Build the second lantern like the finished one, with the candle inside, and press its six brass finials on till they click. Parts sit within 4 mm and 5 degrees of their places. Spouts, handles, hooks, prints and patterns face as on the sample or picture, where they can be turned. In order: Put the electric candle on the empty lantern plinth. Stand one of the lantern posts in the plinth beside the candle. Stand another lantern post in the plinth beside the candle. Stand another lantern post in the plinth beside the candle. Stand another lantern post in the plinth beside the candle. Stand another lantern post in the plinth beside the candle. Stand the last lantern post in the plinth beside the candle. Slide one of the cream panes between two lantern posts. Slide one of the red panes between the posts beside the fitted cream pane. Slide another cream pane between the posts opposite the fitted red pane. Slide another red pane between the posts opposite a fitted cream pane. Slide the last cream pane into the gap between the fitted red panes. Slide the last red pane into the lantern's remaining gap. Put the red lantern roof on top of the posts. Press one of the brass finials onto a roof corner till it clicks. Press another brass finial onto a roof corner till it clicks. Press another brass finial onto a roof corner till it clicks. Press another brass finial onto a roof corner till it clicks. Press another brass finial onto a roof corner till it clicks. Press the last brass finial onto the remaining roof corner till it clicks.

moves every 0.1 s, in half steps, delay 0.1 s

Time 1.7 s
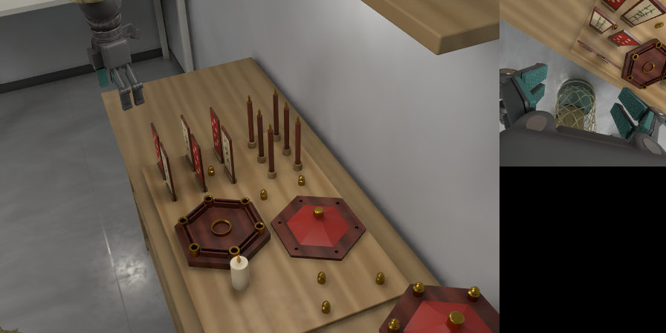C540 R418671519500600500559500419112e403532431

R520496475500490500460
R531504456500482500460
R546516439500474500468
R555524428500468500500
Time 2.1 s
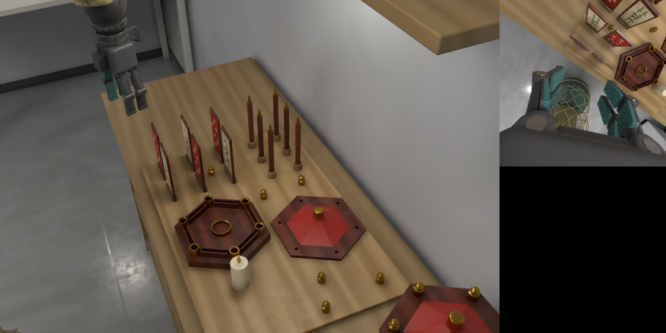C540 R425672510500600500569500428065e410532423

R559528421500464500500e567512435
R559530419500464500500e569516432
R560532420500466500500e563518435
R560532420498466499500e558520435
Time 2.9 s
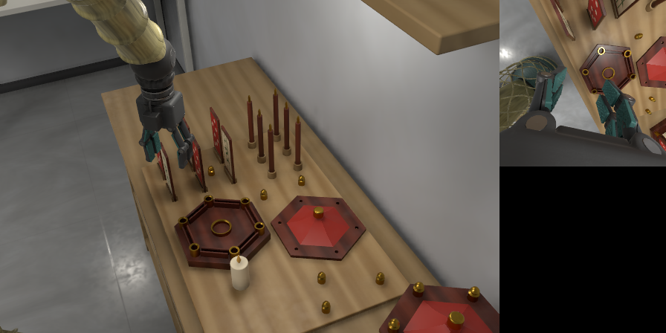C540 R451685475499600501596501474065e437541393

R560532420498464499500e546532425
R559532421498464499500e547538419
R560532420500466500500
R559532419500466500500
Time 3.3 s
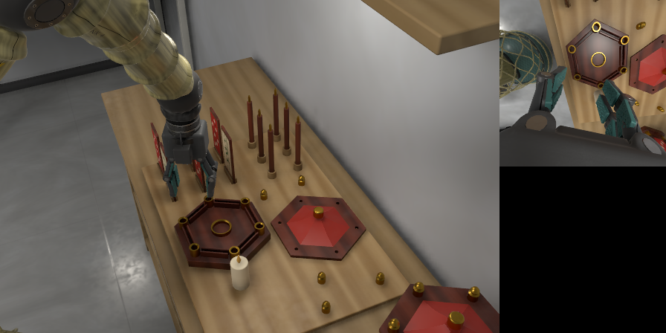C540 R465692458499600500600501500065e447549375

R558532420499464497500
R558532423499466497500e529540422
R556530426498468499500e527544421
R551532431500470500500
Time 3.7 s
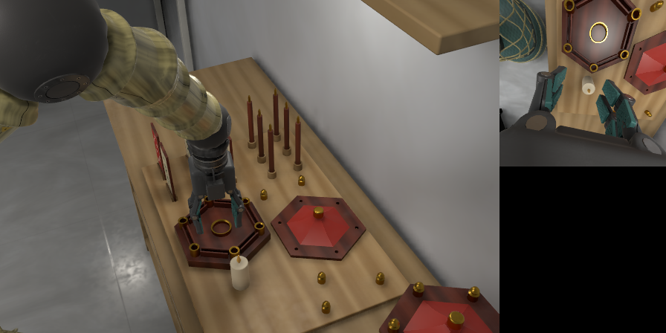C540 R478699441500600500596500526065e454558357

R537536450500478500500
R522538471498486499500
R509532489
R501522498
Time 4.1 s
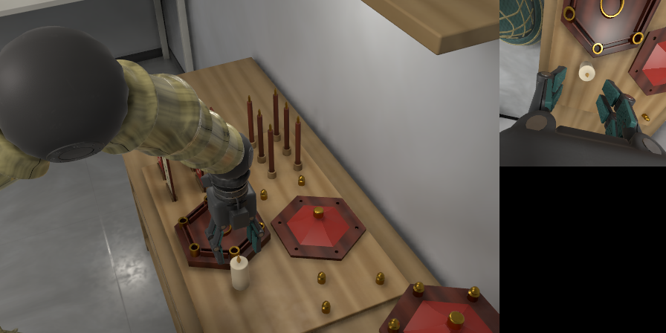C540 R484707433499600500593501538065e457565352

R500510500
hold
hold
hold
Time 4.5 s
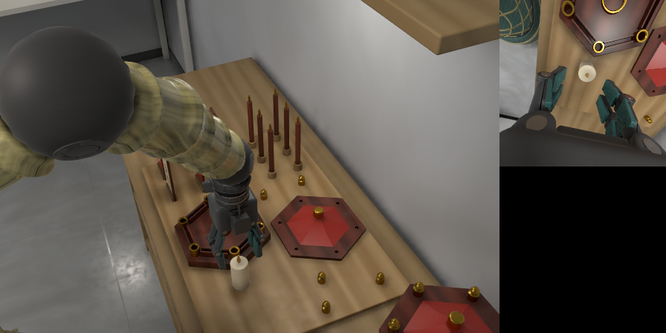C540 R484709433500600500593500538065e458565353

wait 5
R499500502
hold
R499498502
hold
R498500503
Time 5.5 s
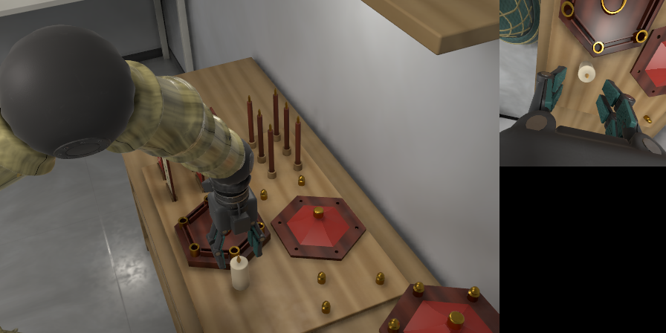C540 R484709433500600500593500537065e458565353

R499504513
R502506524
R502504520
hold
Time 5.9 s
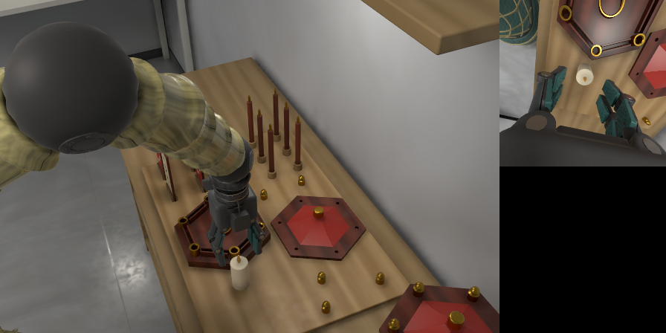C540 R484710437500600500593500537065e459565357

hold
hold
hold
hold
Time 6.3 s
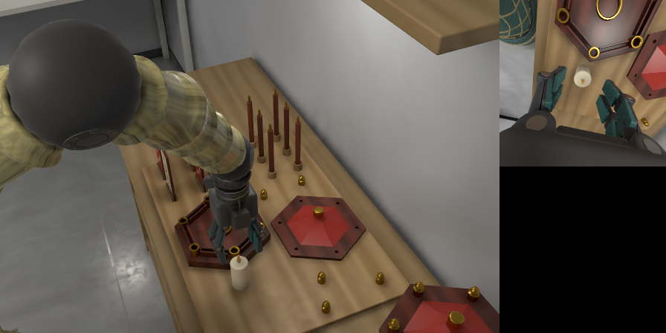C540 R484710437500600500593500537065e459565357

R498508499501498498489
R498520496e507510504
R499538497498500499500e514520515
R501550498
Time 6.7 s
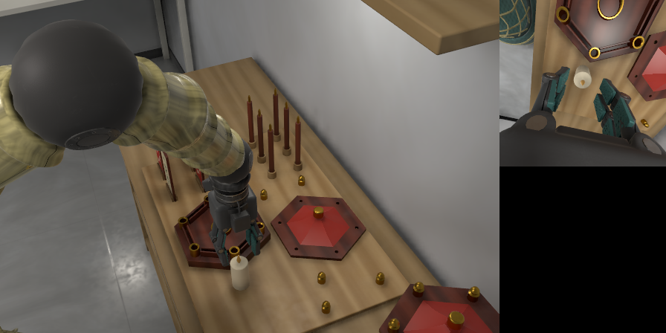C540 R484713436500600500592500538054e460568359

R500554500
R497548501
R497536501
R500522500
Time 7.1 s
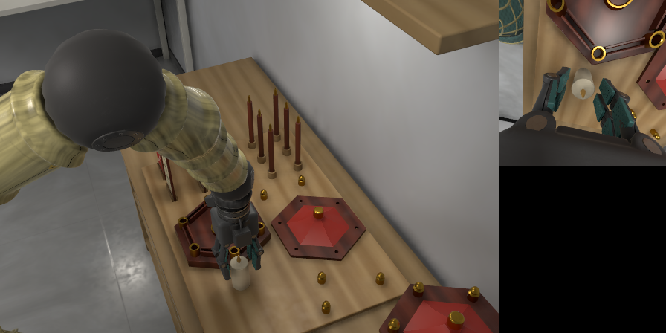C540 R484724436500600499592500538054e464572365

R500512500
R500504500
hold
R499498502500500500476
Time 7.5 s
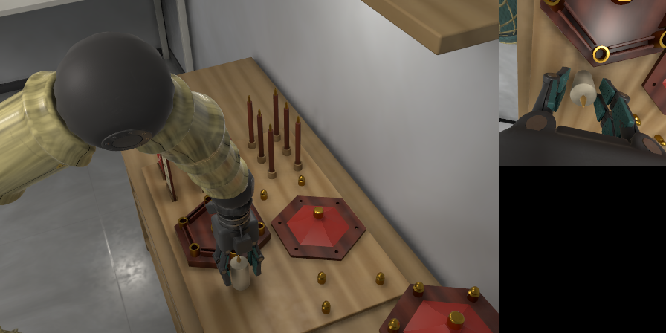C540 R484726436500600500593500538054e464573366

hold
R500500500
hold
R498498499
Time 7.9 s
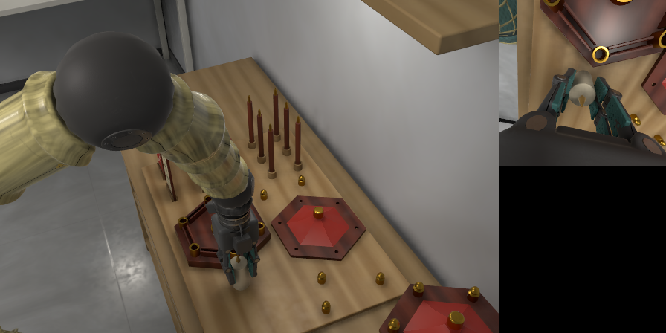C540 R484726436500600500592500538035e464573366

R498490499
R499476502500500500493
R499452502500500500504e487480471
R498432503e480472460
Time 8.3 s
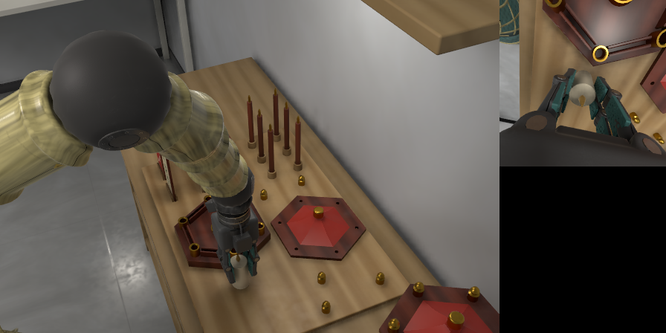C540 R484723436500600500593500538035e463570363

R494424513
R490430529
R483446555
R476464579e495484551
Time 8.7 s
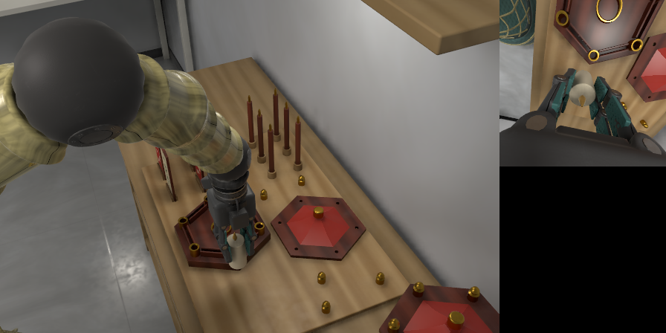C540 R483707441501600500593499538035e458563362

R470484592e501494571
R470500596e503500584
R471512595e504508586
R473522584e505514580
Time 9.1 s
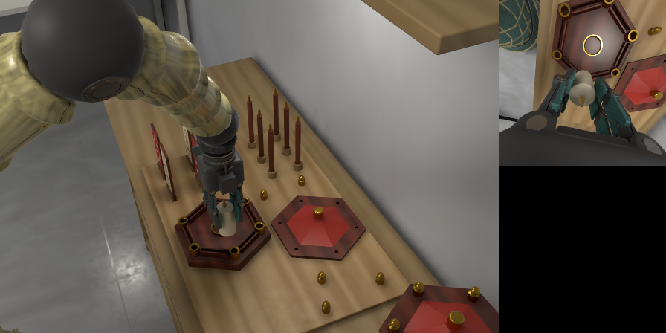C540 R476705460500600499592500538035e458563379

R481534559
R489540533
R495534511
R499522502
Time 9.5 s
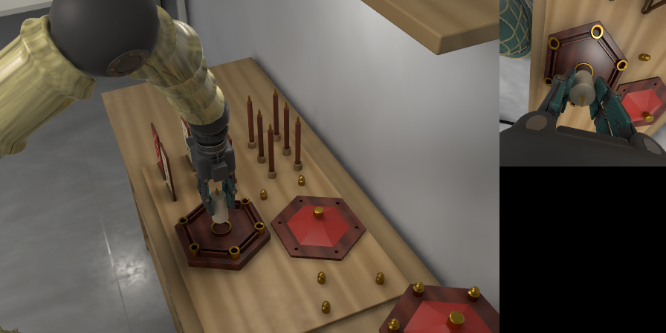C540 R472712472500600499592500538035e460567391

R498512499
hold
hold
hold
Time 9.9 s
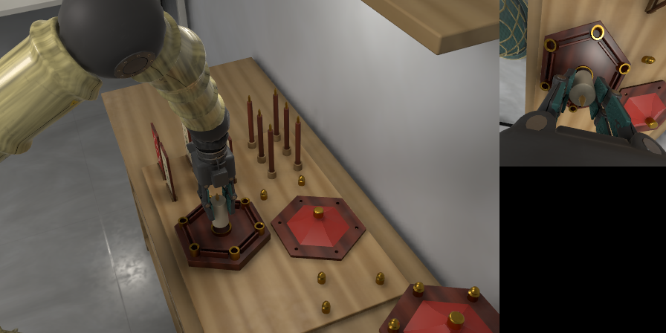C540 R472715472500600500593500538035e460568392

hold
R502506501502500501500
R502512501
R500518500
R500520500
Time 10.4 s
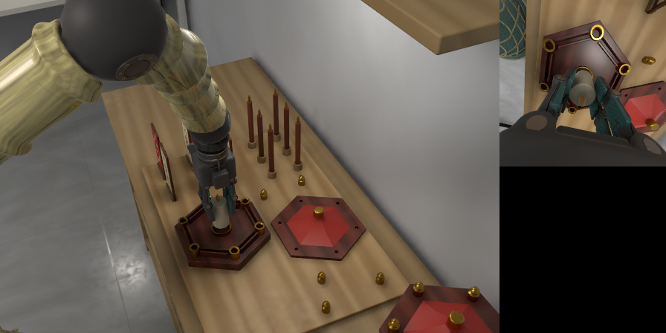C540 R473717472500600500592500538035e461569392

R498518499
R500514500
R500512500500500500500
R500508500
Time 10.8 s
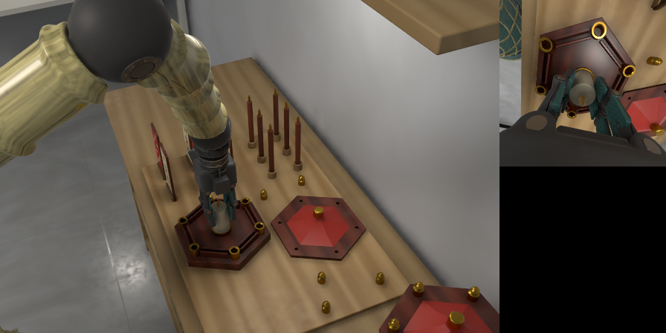C540 R473720471499600500593500538035e462571394

hold
hold
R500502500500500500521
hold
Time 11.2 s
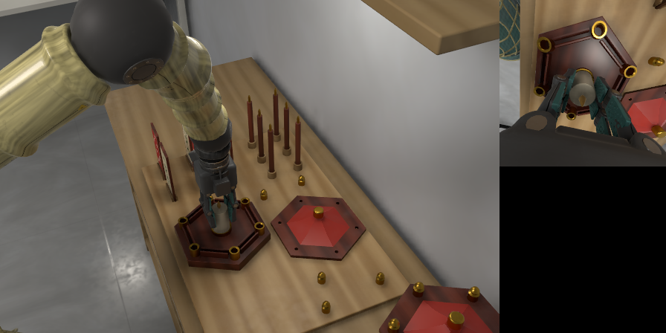C540 R473721471499600500593501538035e462572394

hold
hold
hold
hold
R499494502
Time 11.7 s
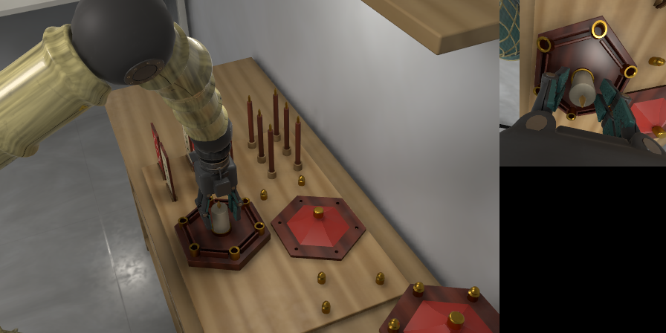C540 R473721471499600500593501538056e462572394

R499482502
R499462502500502500500e495484478
R500438504500504500500e489472468
R501422514500510500480e482464475
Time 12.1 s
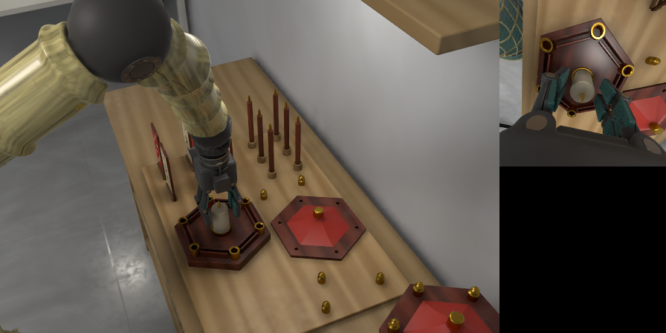C540 R473715472499600500593500537056e460568390

R501418529500520500500
R505428543500528500500
R506442548500532500500
R509458547500534500500
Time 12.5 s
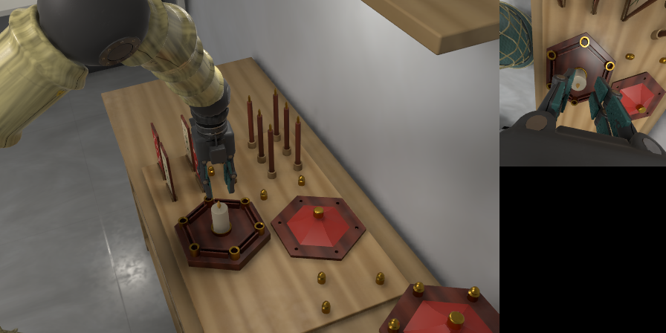C540 R473699479500600501598500521036e455560392

R511468547500534500500
R513474548498534499500
R513478548498536499500e487496541
R514482546500536500500e489500538
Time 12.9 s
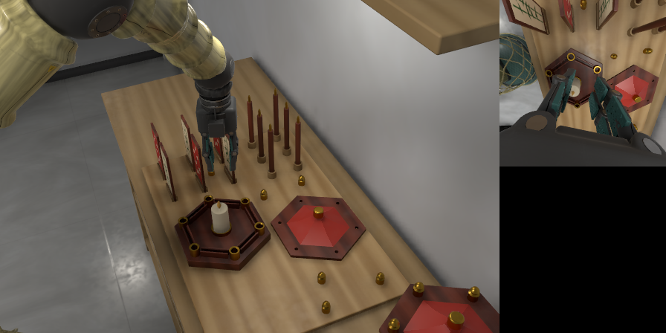C540 R476692489500600500600500495036e451558401

R518486544500536500500e488500539
R521488543500536500500
R520488545501536498500
R522490541501536498500
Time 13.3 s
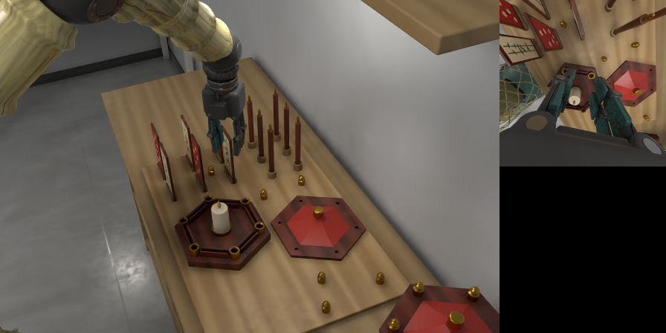C540 R480689499500600500595500468036e448558410

R525492541500534500500
R528492538500536500500
R528492538500536500500
R530492539501536498500
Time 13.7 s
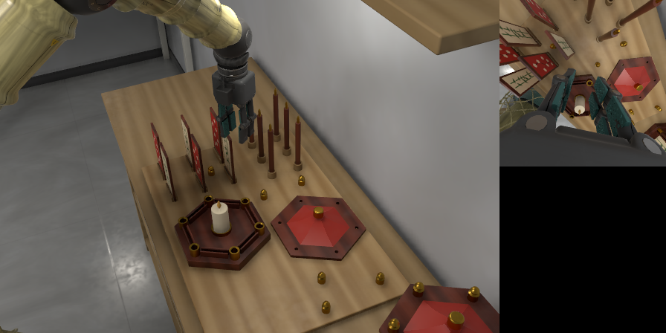C540 R485687507500600500582500443036e446560419

R532494536499536497500
R533494534498536499500
R536494533500534500500e499522532
R537496532501534498500e500524531
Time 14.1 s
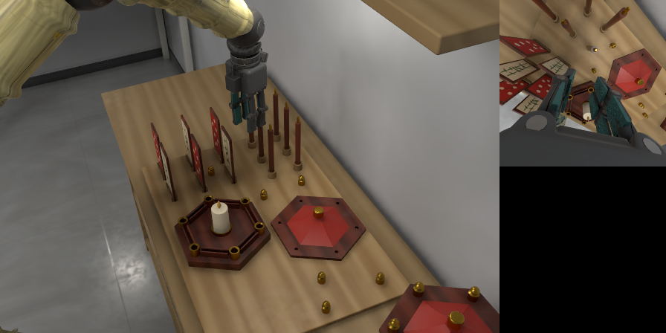C540 R492686516500600499564499423036e445564427

R540500531501536498500e501526533
R536504529501534498500e501528533
R530510523500526500500
R519516514500518500500
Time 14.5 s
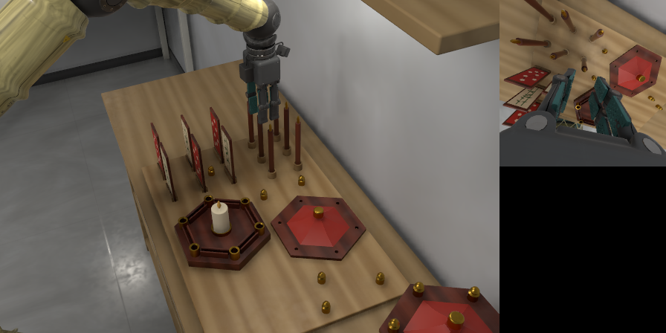C540 R500687522500600499543499410036e445570434

R510518506
R502516501
hold
R498500499
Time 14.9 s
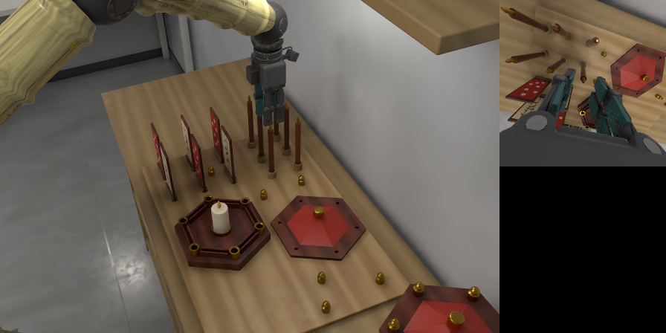C540 R502690523500600499538499407036e446573436

hold
hold
hold
R500510500500500500490
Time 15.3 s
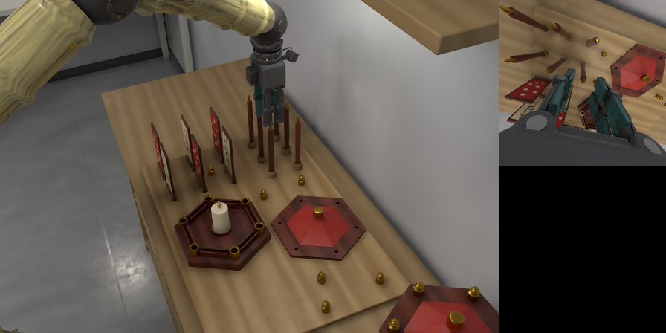C540 R502690523500600499538500407036e446573436

R501524498
R501546498
R500560500501500498500
R498564499
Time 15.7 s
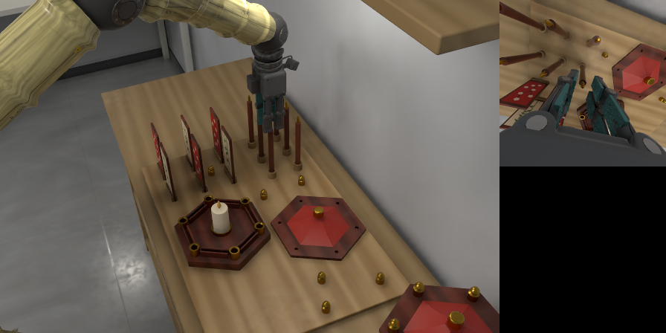C540 R503699523500600500538500407026e447577438

R498558499
R498544499
R500528500
R500514500
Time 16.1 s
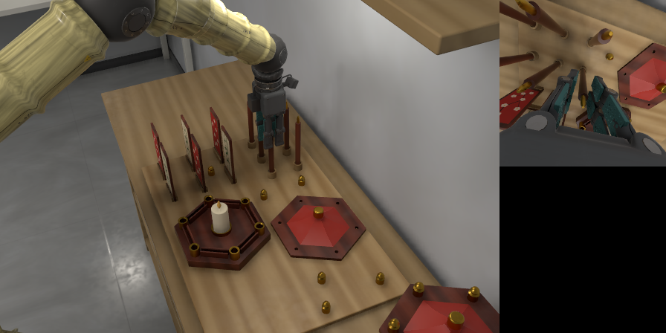C540 R503709523501600500538500407026e448582440

R500506500
R500500500
R500500500500500500474
hold
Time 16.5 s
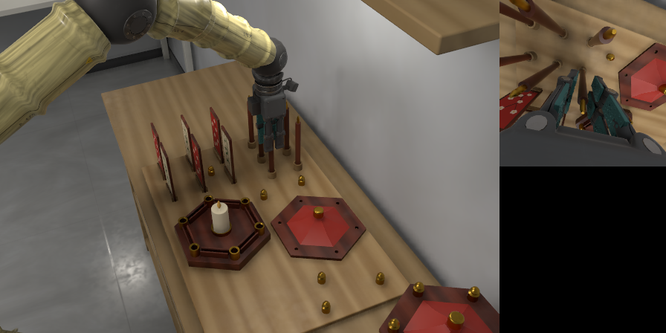C540 R503710523501600500538500407026e449583441

hold
hold
R498496499
R498488499
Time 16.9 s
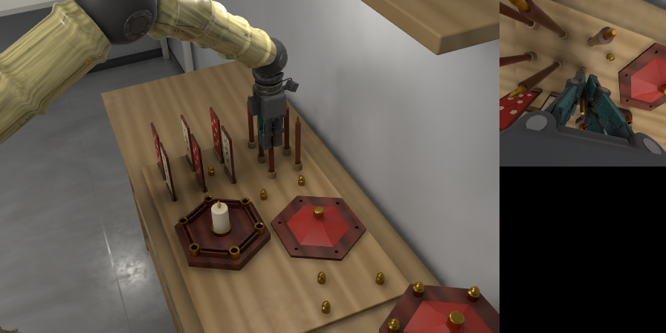C540 R503710523501600500538500407008e449583440

R500476500
R497454501e497476486
R491436495
R476426481
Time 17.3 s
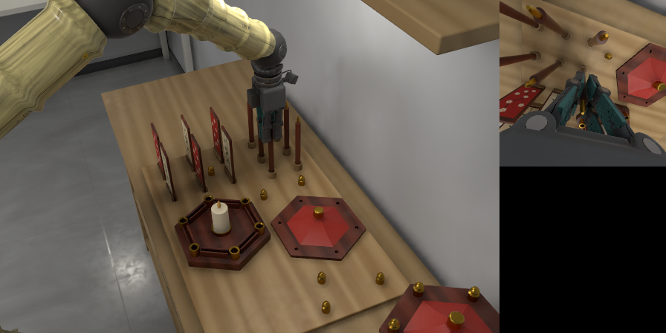C540 R502701522501600500538500407008e447577438

R460428469
R445438455
R434448443
R430456434e469424444
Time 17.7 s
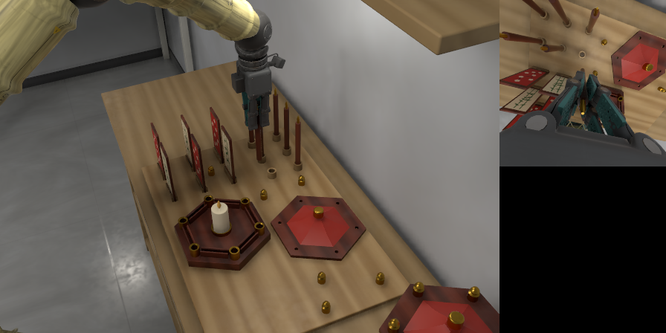C540 R491687513501600500538500407008e440559429

R433460429
R436464424
R437470422
R439478419
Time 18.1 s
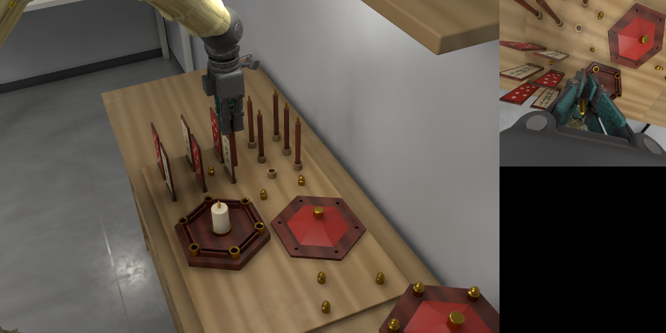C540 R477679497501600500538500407008e432544416

R442490414e475454438
R448502408
R454512407
R458520407
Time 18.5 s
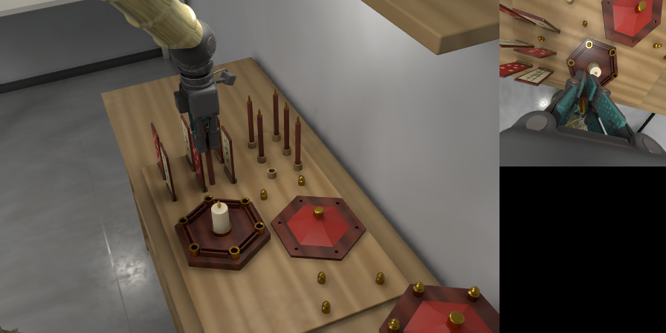C540 R466679477501600500538500407008e427535403

R463524407
R468530413
R475538422
R484544446e512508491
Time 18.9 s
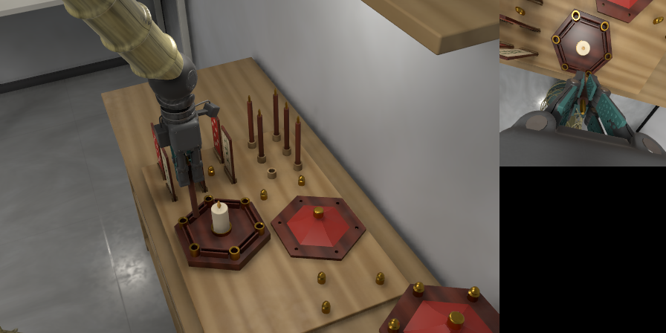C540 R459686458501600500538500407008e424531396

R491546469e519516507
R496538488e515514518
R499524497e509510517
R500510500e505506510
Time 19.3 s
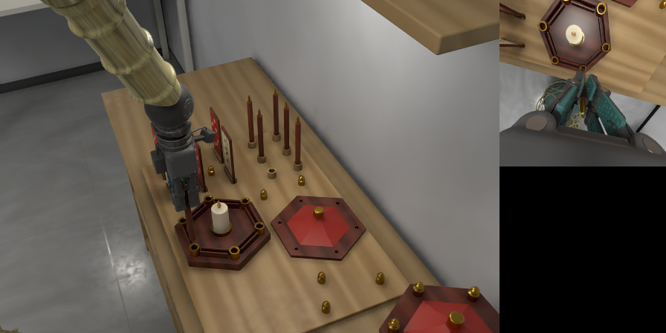C540 R458694454501600500538499407008e428534398

R500502500e502502504
hold
hold
hold
R500504500
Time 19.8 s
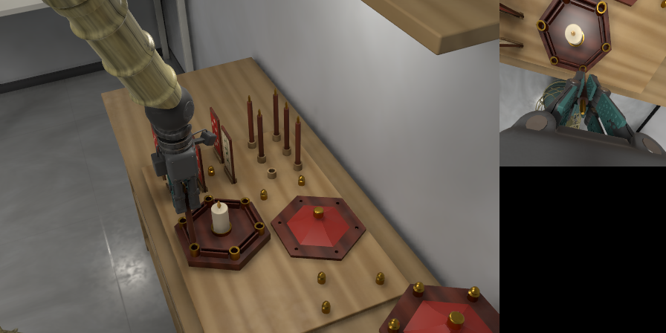C540 R458694454501600500538499407008e428534399

R500510500499500502500
R500514500
R500518500
R498520499
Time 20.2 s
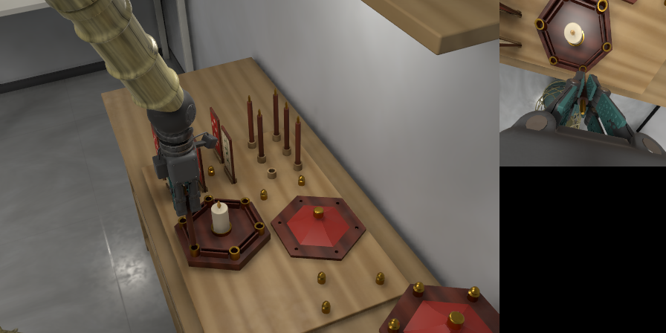C540 R459697454500600499538499407008e430536400

R500522500
R500524500
R497526501
R499526502
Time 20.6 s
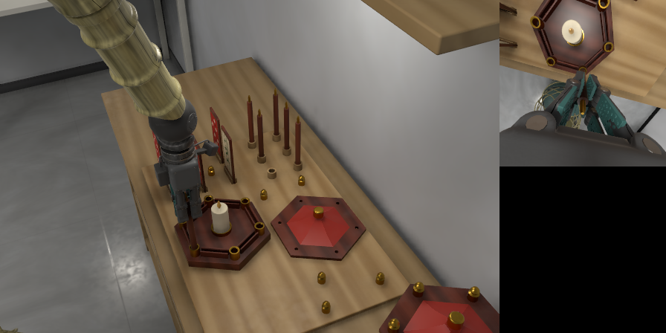C540 R459702454500600499538499407008e431539404

R499524502
R500518500
hold
hold
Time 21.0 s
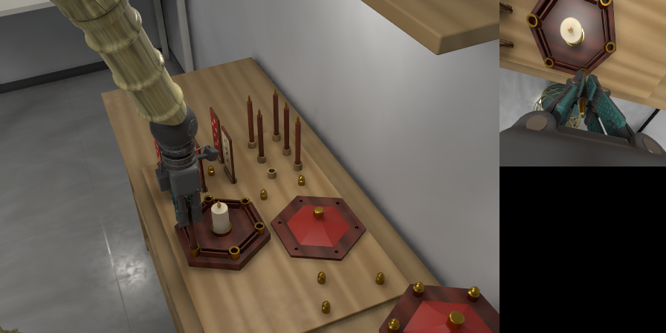C540 R459704454500600499538499407008e432540406

R498508499
hold
hold
R498508499500500500524
hold
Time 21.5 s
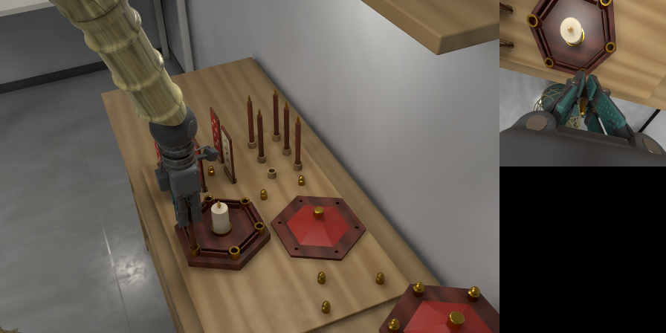C540 R459704454500600499538499407009e432540406

hold
hold
hold
R500488500
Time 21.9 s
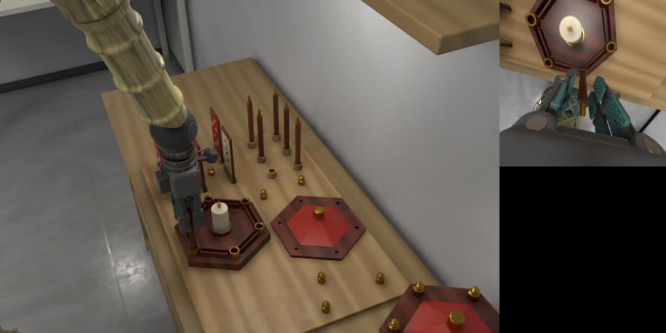C540 R458705454500600499538499407032e432540406

R500474500
R498450499
R499426502
R501408505500498500500e468460434
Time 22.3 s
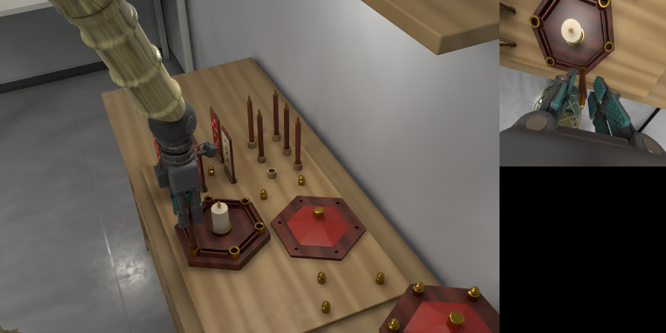C540 R459698453500600499537499407032e428535399

R507402511500494500504
R522410525500484500500
R533426541499476502500
R545452553499470502500
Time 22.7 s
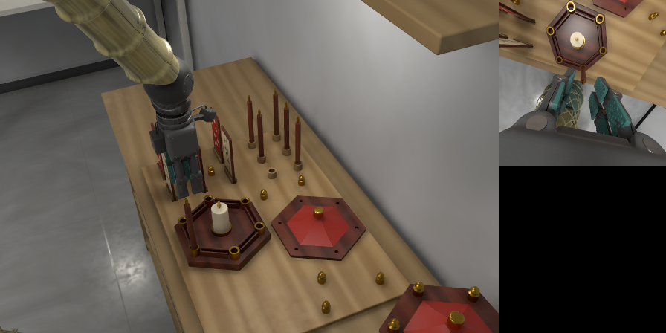C540 R461677457501600500545499411036e424530387

R550474561500466500500
R551490563500462500500e550540509
R549498562500462500500e554546514
R550506561500464500500
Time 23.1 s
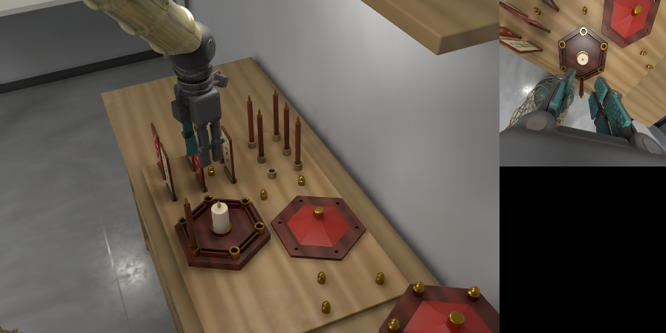C540 R472672470500600499567499426036e434537389

R550512561500464500500
R549514562501464498500
R549514562503464499500
R549512562503464499500
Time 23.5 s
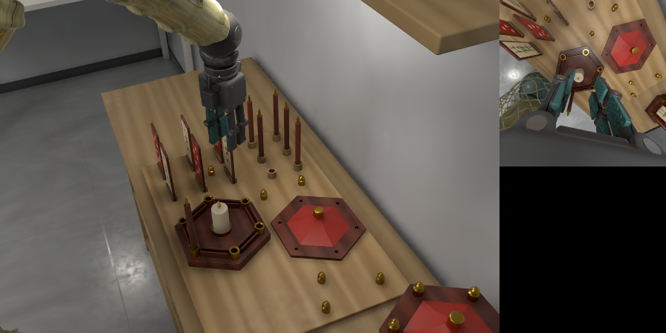C540 R483674484500600499585499447036e444548396

R550514561500464500500e542558530
R549514562500464500500
R552514562501464498500
R549512562501464498500
